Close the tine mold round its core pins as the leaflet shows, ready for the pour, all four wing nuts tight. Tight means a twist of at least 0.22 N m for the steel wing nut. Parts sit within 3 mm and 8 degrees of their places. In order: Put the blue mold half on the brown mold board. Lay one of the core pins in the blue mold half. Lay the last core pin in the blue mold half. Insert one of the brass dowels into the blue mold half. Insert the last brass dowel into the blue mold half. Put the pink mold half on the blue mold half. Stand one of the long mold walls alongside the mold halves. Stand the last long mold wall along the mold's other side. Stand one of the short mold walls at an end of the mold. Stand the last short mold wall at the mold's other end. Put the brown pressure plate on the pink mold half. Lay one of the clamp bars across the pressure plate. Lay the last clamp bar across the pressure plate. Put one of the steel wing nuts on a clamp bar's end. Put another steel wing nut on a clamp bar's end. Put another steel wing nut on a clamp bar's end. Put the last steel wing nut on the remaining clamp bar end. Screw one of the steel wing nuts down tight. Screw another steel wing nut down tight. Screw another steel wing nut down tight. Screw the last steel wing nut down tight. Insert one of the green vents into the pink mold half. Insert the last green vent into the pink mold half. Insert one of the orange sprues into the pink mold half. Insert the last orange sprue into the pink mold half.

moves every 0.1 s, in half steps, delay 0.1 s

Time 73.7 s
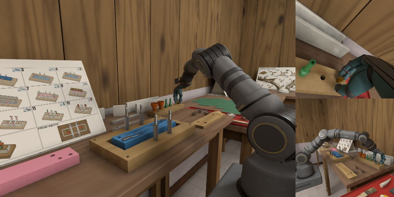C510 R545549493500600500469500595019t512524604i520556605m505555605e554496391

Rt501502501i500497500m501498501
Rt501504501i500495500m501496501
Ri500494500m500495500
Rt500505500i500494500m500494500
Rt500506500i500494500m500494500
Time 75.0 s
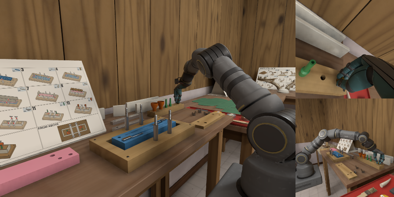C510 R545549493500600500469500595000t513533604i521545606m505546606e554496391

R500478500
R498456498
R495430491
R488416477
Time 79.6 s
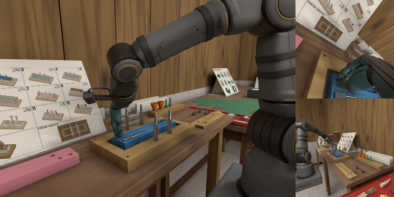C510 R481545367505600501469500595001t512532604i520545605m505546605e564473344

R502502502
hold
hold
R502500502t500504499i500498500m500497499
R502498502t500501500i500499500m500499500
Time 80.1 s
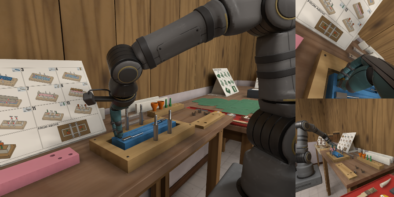C510 R481546367505600502469500595000t511532605i520545605m505546605e564473344

Rt500499500i500501500m500501500
R500494502t500499500i500502500m500502500
R500478502t500498500i500503500m500503500
R500458502t500497500i500503500m500503500
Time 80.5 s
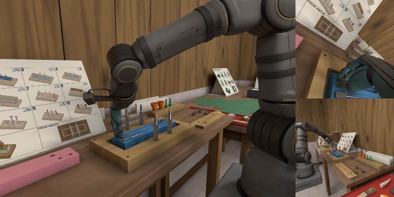C510 R481545367505600502469500595004t511531605i520547605m505548606e564473344

R494434497500496500500t500492500i500508500m500508500
R485424492500492500500t501488500i500513500m500512500
R458428478500484500500t501484500i500516500m500516500
R432446461498478502500t501483500i500518500m500517500
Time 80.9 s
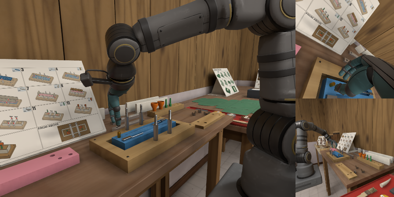C510 R480534366505600502467500594024t512521605i520557605m505558606e566473344

R405472442498470504500t501482500i500518500m501517500
R391494428498464504500t500484499i500516499m501515499e429522471
R386514420498458504500t500489499i500510499e423528466
R384524418497456506500i500505500
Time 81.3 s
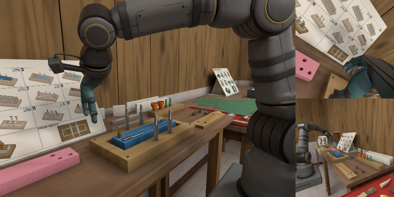C510 R463530356504600501450501587065t512501605i520578605m506579605e557475342

R384534420497460506500
R385540426497466506500
R392550435498474504500
R409558448498482504500
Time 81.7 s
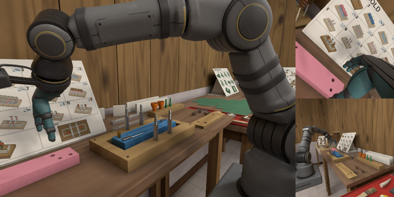C510 R443535341502600501432500573072t512497604i520582605m506581605e542482336

R437560467
R465556484
R486538495500498502500
hold
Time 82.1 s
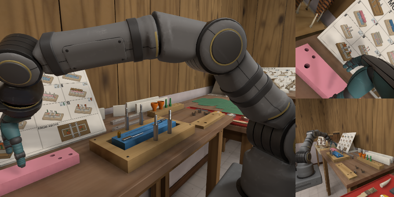C510 R433545336501600500428500569072t512497604i520582605m506581605e531492333

hold
hold
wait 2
R502514502
R502528502
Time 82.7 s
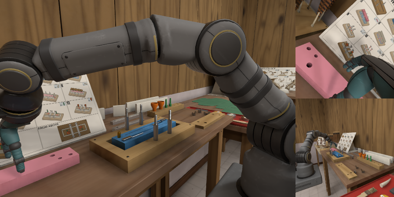C510 R433547335500600500427500569072t512497604i520582605m506581605e531492333

R502540502
R500538502
R500526502
hold
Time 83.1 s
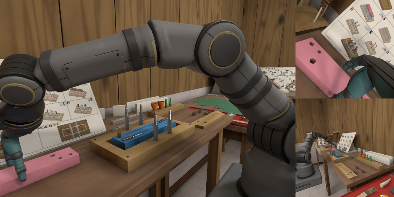C510 R433553335500600500427500569072t512497604i520582605m506581605e530493332

R502502502
hold
hold
Rt500504500i500498500m500497500
Rt500506500i500495500m500494500
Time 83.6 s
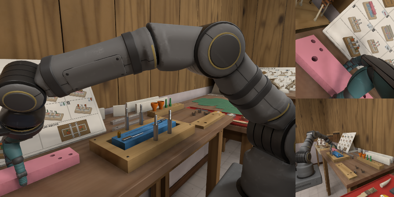C510 R433554335500600500427500569072t512497604i520581605m506581605e530493332

Rt500506500
Rt500506500i500496500m500495500
Rt500506500i500496500m500495500
Rt500505500i500495500m500495500
Rt500500501i500496500m500500501
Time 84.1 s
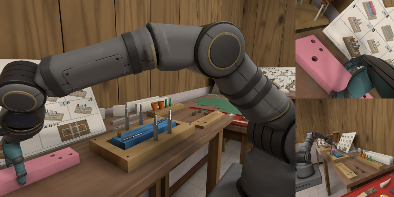C510 R433554335500600500427500569056t513506604i520575605m506574605e530493332

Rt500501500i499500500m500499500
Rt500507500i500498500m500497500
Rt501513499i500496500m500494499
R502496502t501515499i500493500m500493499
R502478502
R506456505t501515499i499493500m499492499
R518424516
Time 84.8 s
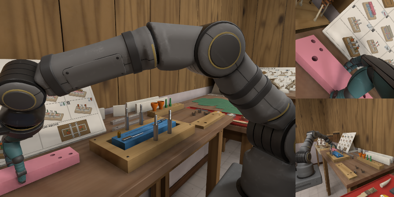C510 R433553335500600500427500569053t513508605i520573605m506573605e530493332

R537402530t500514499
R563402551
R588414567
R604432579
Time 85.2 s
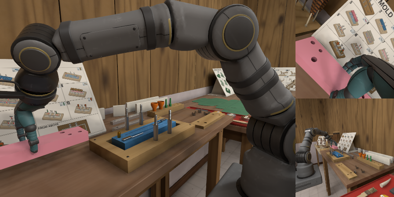C510 R440538341500600500427500569052t513508605i520573605m505573605e537486335

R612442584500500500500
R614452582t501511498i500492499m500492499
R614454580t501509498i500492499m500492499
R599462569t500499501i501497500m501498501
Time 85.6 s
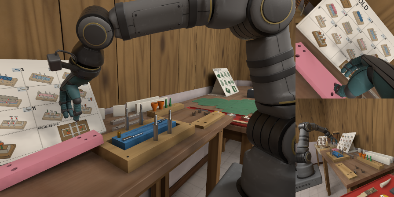C510 R459528355499600500427499568026t513524603i519563605m505563604e556475342

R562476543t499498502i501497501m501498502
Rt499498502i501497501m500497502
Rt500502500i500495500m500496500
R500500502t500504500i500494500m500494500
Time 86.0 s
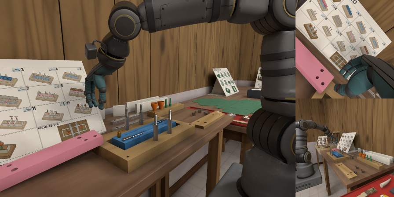C510 R469524362499600500427499569023t513523605i520559606m505559606e569472346

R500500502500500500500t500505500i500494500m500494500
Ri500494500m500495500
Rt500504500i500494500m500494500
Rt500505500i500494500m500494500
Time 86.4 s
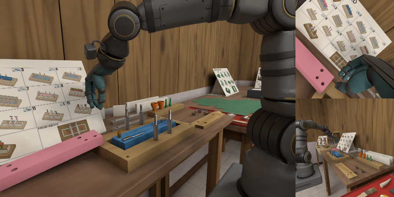C510 R469524362500600500427499569011t513528605i520552606m505552606e569472345

Rt500505500i500494500m500494500
Rt500505500i500493500m500494500
R496498500t500496500i500502500m500503500
R481498488t500489499i500512500m500511499
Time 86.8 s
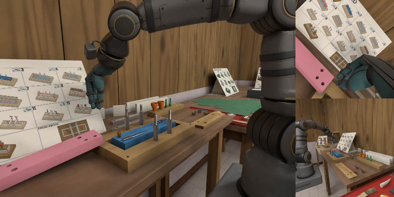C510 R469524362500600500427499569000t513533605i521545606m505545606e569472345

R458502474502504498500t500484500i500516499m500516500
R426524456507508493500t500482500i500520499m500517500
R401546446513514489500t500482500i500518499m500518500
R390570440515516488500t500481500i499518499m500518500
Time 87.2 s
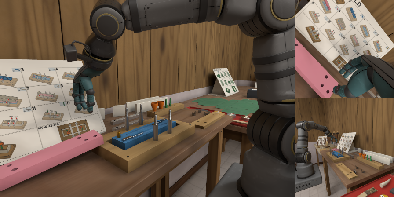C510 R461525357502600503429500571035t513516605i521564606m506563606e561474344

R397578443515516489500t500484500i500515499m500516500
R428578460511510493500
R458566478
R485540492502502500500
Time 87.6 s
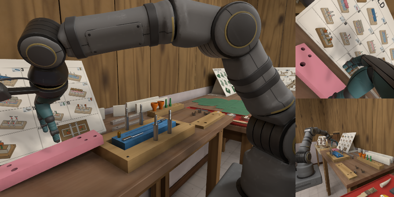C510 R445539348510599510435498576071t513498605i520581605m506581606e538485336

R496518498
R500504500
hold
hold
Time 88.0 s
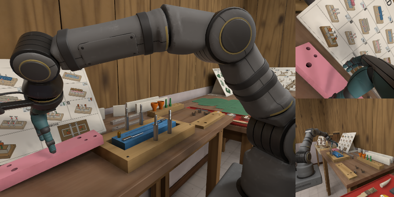C510 R443542347510599511436498577072t513497605i520581605m506582606e535487335

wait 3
R502498504
hold
hold
R500498502
hold
hold
R502510502
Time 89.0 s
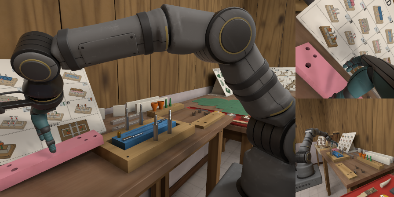C510 R443542347509599511436498577072t513497605i520581605m506582606e535487335

R504524504
R504538504500498500500
R505542507
R504534504
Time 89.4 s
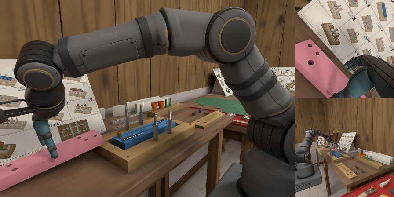C510 R444547348509599511436498576072t513497605i520581605m506582606e535488335

R504518504
hold
hold
Ri500499500
Rt500504500i500494500m500496500
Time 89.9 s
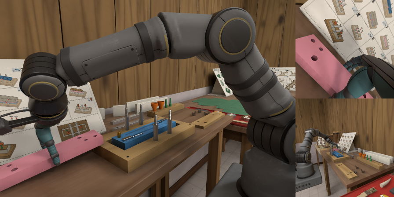C510 R444550348509599511435498576072t513497605i520581605m506582606e535488335

hold
Rt500504500i500494500m500496500
Rt500503500i500494500m500495500
Rt500504500i500494500m500495500
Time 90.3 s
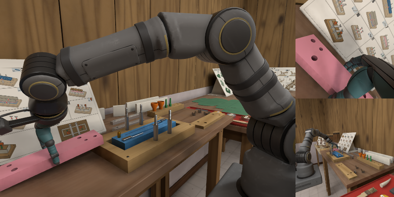C510 R444550348509599511435498576062t513501605i520574605m506578606e535488335

Ri500499500m500495500
Rt500503500m500495500
Rt500503500m500495500
Rt499500500i499498500m500499500
Rt500510500i499493500m500495499
Rt501520499i499489500m500490498
Rt501525497i499487499m500487497
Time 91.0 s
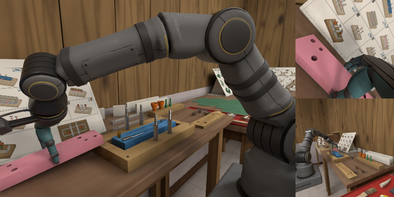C510 R444550348509599511435498576053t513506605i520572605m506572605e535488335

Ri499487499
Rt501524496i499486498m499487497
Ri499486499
hold
R500496502
R500490502
R500482502
R502474502
R502470502
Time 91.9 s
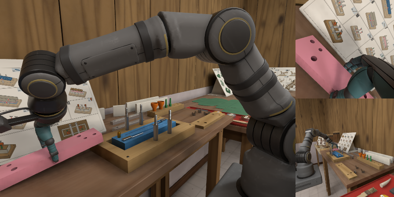C510 R444549348510599511435498576051t513507605i520571605m505571605e535488335

R502466500
R502472500
hold
R500492502
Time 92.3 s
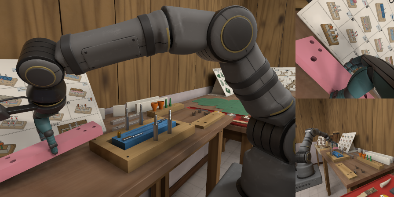C510 R444544348509599511435498576051t513507605i520570605m505571605e536487335

hold
hold
R502494502
R504476502
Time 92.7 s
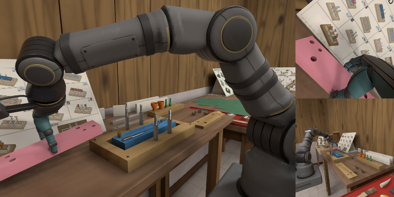C510 R444544348509599511435498576051t513507605i520570605m505571605e536487335

R508454505
R529438515
R551434527
R578444542498500502500
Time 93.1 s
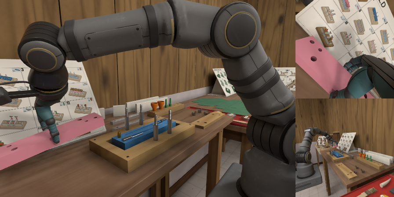C510 R446537349509599511435498576051t513507605i520570605m505571605e538485336

R593458554498498502500
R602470561496496502500
R604472563496494504500
R604474563493494505500
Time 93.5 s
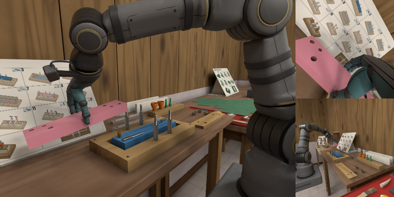C510 R462530358507599509434498575051t513507605i520570605m505571605e554476341

R602474565491492507500
R601476569491492509500
R601482569491490509500
R599494571491490509500e616510528
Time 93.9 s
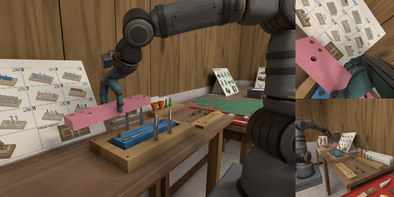C510 R480526369502600505430498572051t513507605i520570605m505571605e575472347

R597508570493492507500e608518525
R590530566493494505500e594524522
R579548556496494504500
R554560540
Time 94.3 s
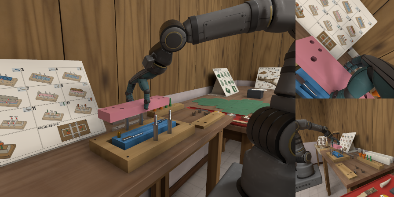C510 R496529381497600501427497568051t513507605i520570605m505571605e594474351

R530558523498498502500
R511540509
hold
hold
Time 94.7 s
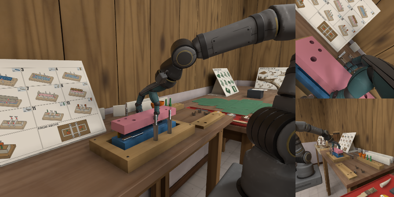C510 R502538385496600499426497567051t513507605i520570605m505570605e600477352

Rm500489498
hold
hold
hold
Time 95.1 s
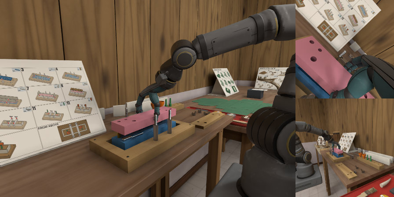C510 R502538385496600499426497567051t513507605i520570605m505571605e600477351

R500498502
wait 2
R500500502
R500500502498500500500
R500504502496500500500
R500508502
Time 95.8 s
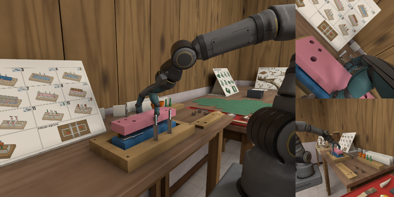C510 R502539385496600499426497567051t513507605i520570605m505571605e600476351

R500510502
R500512500
R500512500
R500512500
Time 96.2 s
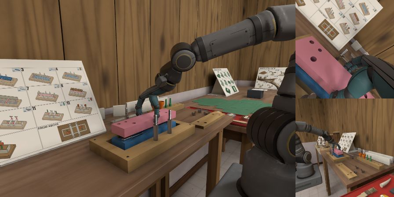C510 R502540385496600498426499567051t513507605i520570605m505571605e599476352

R500512502
R500512502
R500512502
R500512502
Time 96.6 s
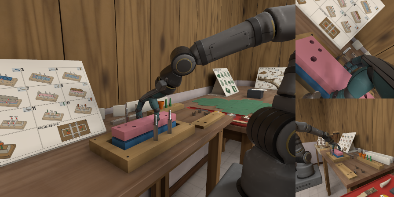C510 R502543385496600498426499567051t513507605i520570605m505571605e598476351

R500510502
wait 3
R500498502
hold
hold
